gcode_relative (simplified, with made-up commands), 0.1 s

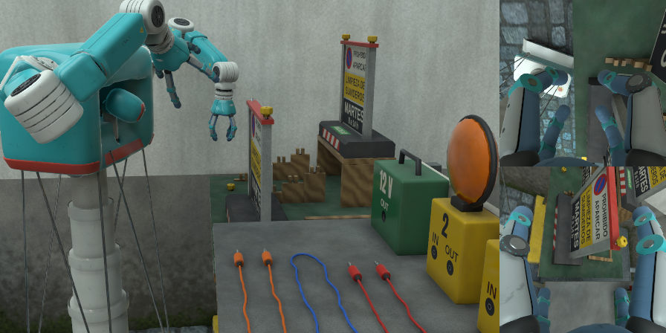R 340 -118 1186, 13 78 -61, 98 -19 -3, 126, tips 0 -73 123, 72 0 123, 0 72 123, -72 0 123. L 260 426 937, -8 2 -100, 43 90 -2, 49, tips 0 31 124, 31 0 124, 0 -31 124, -31 0 123. Base. Camera 772 -1307 1300, -23 94 -25, 97 23 0

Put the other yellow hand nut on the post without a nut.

T2 G91 G1 X-2.0 Y16.7 Z-16.9
